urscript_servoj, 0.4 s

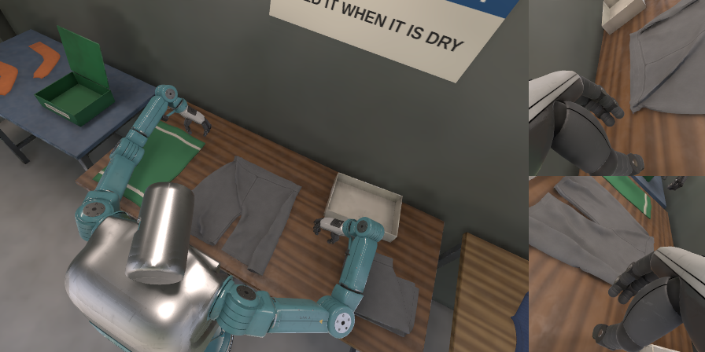R joints 51 56 -17 87 95 -99 -58, 477 -376 172, 0 -1 -100, 24 97 -1, 39, tips 15 21 124, 21 74 125, 4 76 125. L joints 81 32 -33 50 77 -92 -54, 631 309 203, 0 0 -100, -48 88 0, 50, tips 15 -14 124, 21 -79 126, 4 -79 125. Torso joints 287. Base. Camera -60 -300 1166, 54 20 -81, 47 -88 10
servoj([0.8924, 0.9856, -0.3049, 1.5143, 1.6612, -1.7312, -1.0043]) # right
rq_move(152) # right
set_thumb([0.015, 0.021, 0.124]) # right
set_index([0.021, 0.074, 0.125]) # right
set_middle([0.004, 0.076, 0.125]) # right
servoj([1.4078, 0.5656, -0.5712, 0.8724, 1.3381, -1.6100, -0.9448]) # left
rq_move(122) # left
set_thumb([0.015, -0.014, 0.124]) # left
set_index([0.021, -0.079, 0.126]) # left
set_middle([0.004, -0.079, 0.125]) # left
set_torso([0.287])
set_base([0.000, 0.000, 0.0000])

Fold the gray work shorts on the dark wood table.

servoj([0.5769, 1.1047, -0.1746, 1.8605, 1.7287, -1.5741, -0.8727]) # right
rq_move(150) # right
set_thumb([0.015, 0.019, 0.124]) # right
set_index([0.021, 0.074, 0.126]) # right
set_middle([0.004, 0.075, 0.125]) # right
servoj([1.4069, 0.5660, -0.5713, 0.8739, 1.3376, -1.6092, -0.9439]) # left
rq_move(123) # left
set_base([0.000, 0.000, 0.0001])
